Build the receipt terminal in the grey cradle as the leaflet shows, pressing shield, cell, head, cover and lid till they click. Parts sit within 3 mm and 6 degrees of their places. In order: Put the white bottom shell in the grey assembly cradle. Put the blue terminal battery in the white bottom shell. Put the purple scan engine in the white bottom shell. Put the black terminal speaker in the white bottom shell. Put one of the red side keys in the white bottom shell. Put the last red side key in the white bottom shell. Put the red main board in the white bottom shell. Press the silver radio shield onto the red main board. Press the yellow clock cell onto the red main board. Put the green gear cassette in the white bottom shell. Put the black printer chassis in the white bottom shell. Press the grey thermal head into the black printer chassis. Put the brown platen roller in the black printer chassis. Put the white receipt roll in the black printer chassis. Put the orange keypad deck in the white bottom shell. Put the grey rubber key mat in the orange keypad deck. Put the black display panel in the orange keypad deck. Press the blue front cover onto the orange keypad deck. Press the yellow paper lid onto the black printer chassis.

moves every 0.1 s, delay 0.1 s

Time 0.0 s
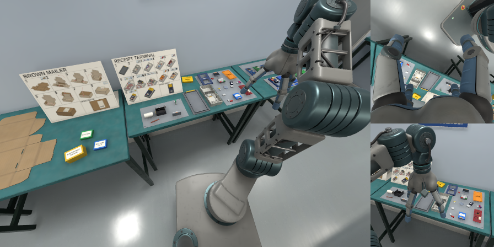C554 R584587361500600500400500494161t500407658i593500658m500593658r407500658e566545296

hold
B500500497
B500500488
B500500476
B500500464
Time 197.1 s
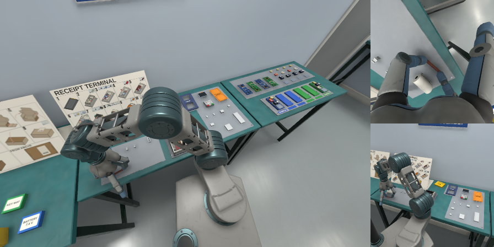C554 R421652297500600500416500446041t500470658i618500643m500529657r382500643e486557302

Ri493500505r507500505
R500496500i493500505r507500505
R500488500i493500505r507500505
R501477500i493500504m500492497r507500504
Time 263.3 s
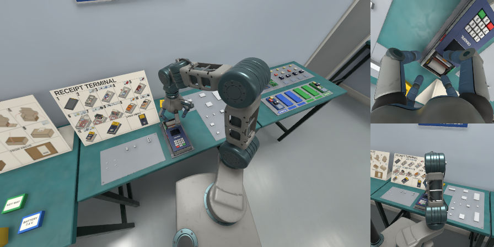C554 R486638368501600500404501472075t500453657i547500658m500547658r453500657e536548320

R492500552504506501500
R491500552504506501500
R489500553504505501500
R484500550503504501500
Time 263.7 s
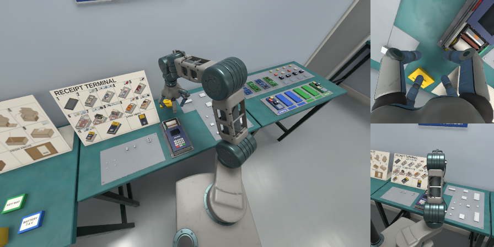C554 R482638390500600504402500481075t500453657i547500658m500547658r453500657e527554332

R477501546503504501500
R471504537
R470507527
R480511515
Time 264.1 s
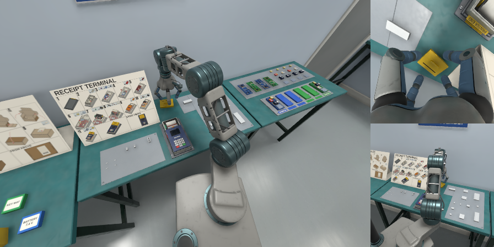C554 R472639408499600506401500485075t500453657i547500658m500547658r453500657e515563345

R491513506
R499509501
hold
hold
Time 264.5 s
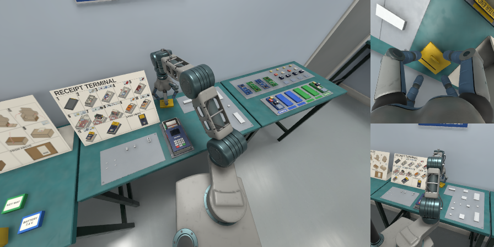C554 R469643411499600506401500485075t500453657i547500658m500547658r453500657e510568348

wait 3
R500500500
hold
hold
R499506500
R499512500500501500500
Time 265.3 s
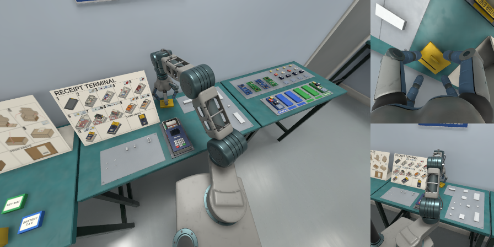C554 R469643411499600507401500485075t500453657i547500658m500547658r453500657e510568348

R500515500
R500514500
R500512500
R500509500
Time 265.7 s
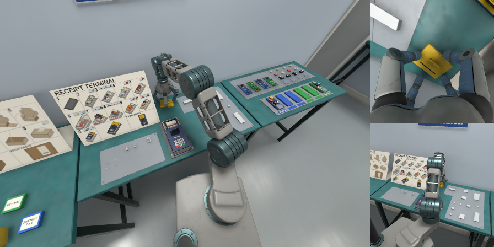C554 R468649411499600507401500486075t500453657i547500658m500547658r453500657e510569349

R500505500
hold
hold
Rt500505500i495500500m500495500r505500500
Rt500510500
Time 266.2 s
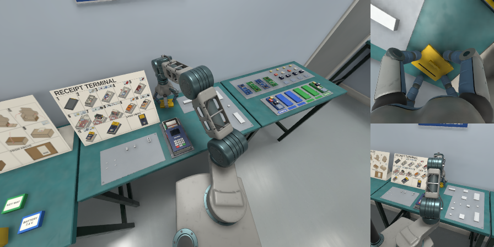C554 R468651411499600507401500486075t500453657i547500658m500547657r453500657e510570349

Rt500504500i495500500r505500500
Rt500504500i495500500m500495500r505500500
Rt500499500i495500500m500495500r505500500
Rm500495500
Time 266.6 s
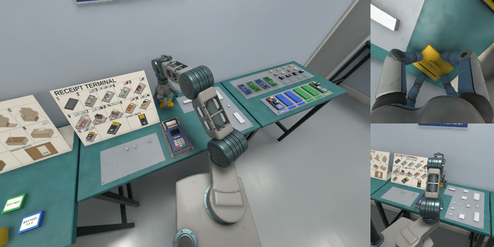C554 R468651411499600507401500486067t500458657i541500658m500544658r460500657e510569349

Ri499500500m500494500
Rt500503499i495500498m500495498r503500499
Rt500506499i491500498m500491498r507500498
Rt500507498i490500497m500490497r508500497
Rt500508498i489500497m500488497r507500498
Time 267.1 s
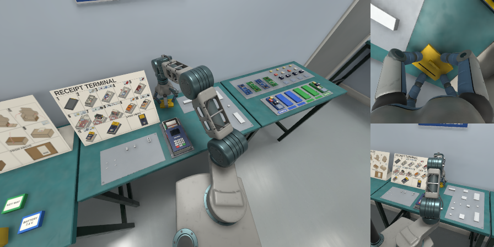C554 R468651411499600507401500486067t500457657i539500657m500543658r465500656e510569349

Rt500509498i489500497m500487497r505500499
Rt500510498i489500497m500486496r504500499
R500500500i491500498m500484496r504500499
R500493500t500511497i489500497m500483495r504500498
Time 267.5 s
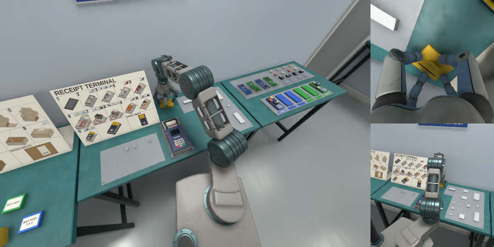C554 R468651411499600507401500486067t500457657i534500656m500543658r472500655e510569350

R500483500t500512497i488500496m500482495r504500498
R500472498500503500500t500513496i487500495m500480494r504500498
R501468495500507500500
R503473489499517501500
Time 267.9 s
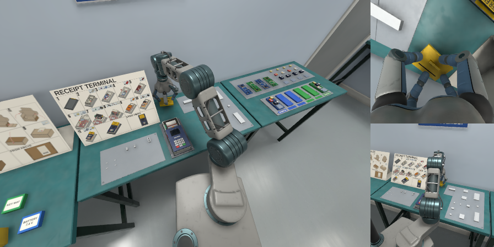C554 R468644411499600507401500487067t500457657i534500656m500543658r477500652e510568348

R505481482498526501500
R506489479498531501500e511489487
R505494478498533501500
R506498479498533501500
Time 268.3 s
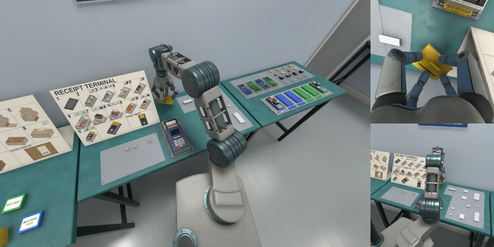C554 R470635404500600505402498521067t500457657i534500656m500543658r478500652e513562343

R506499479498532501500
R506500479498532501500
R506500478498533501500
R505500478498533500500
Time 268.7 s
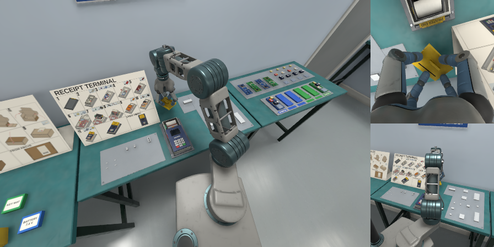C554 R473635395500600503424498565067t500457657i534500656m500543658r478500652e517557337

R505499479498533500500
R505499479498533500500
R506500478498532500500
R506500478498532500500
